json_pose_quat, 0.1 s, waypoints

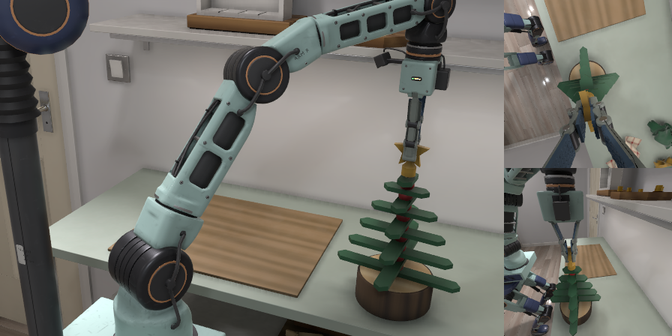R 449 -341 353, 1 0 -100, 100 -2 1, 9. Base. Camera -661 -467 746, 85 36 -38, 39 -92 2
{"arm": {"position": [0.449, -0.341, 0.353], "rotation": [0.001, 0.713, 0.701, 0.003], "gripper": 0.009}, "base": [0.000, 0.000, 0.000]}

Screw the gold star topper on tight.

{"arm": {"position": [0.449, -0.342, 0.353], "rotation": [-0.002, 0.796, 0.605, 0.001], "gripper": 0.000}, "base": [0.000, 0.000, -0.001]}
